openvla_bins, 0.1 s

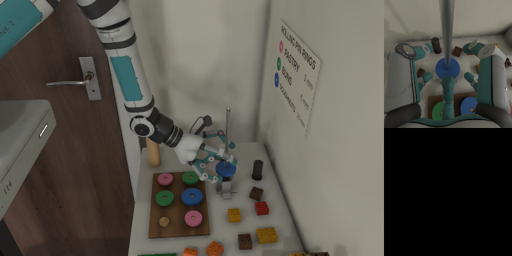R 83 103 925, 82 49 29, -49 87 -8, 69, tips 0 -60 147, 57 -19 147, 28 38 147, 13 -17 93, -44 -15 147. Base. Camera 1444, -3 -82 -57

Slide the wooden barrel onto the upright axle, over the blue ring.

111 125 127 127 128 129 112 128 128 128 128 128 128 128 128 128 128 128 128 128 128 128 128 128 128
